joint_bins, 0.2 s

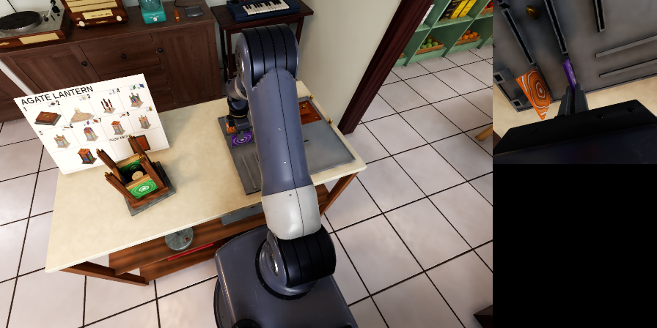R joints 4 54 77 0 50 86, 568 -36 74, -1 0 -100, -100 0 1, 4. Torso joints 535. Base. Camera 8 130 757, 52 -18 -84, -33 -94 0

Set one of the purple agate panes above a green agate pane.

128 122 128 128 134 128 0 128 128 128 128
